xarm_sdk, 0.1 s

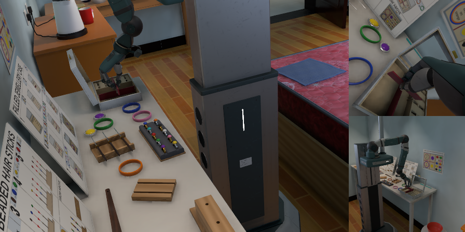R 181 360 67, 19 -7 -98, 6 100 -6, 0, tips 15 38 125, 21 53 126, 5 54 124. Base. Camera -1176 462 615, 86 -20 -47, -29 -95 -14
arm.set_servo_cartesian([181.1, 360.1, 66.6, -176.7, 11.3, 177.4])
arm.set_gripper_position(3)
arm.move_thumb(14.6, 38.5, 125.5)
arm.move_index(21.5, 53.3, 125.7)
arm.move_middle(4.9, 54.4, 124.3)
base.move(0.0, 0.0, 0.0)

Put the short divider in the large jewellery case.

arm.set_servo_cartesian([180.5, 359.5, 59.5, -176.8, 11.3, 177.5])
arm.set_gripper_position(0)
arm.move_thumb(14.9, 45.2, 123.6)
arm.move_index(21.1, 50.0, 124.5)
arm.move_middle(4.9, 51.1, 122.5)
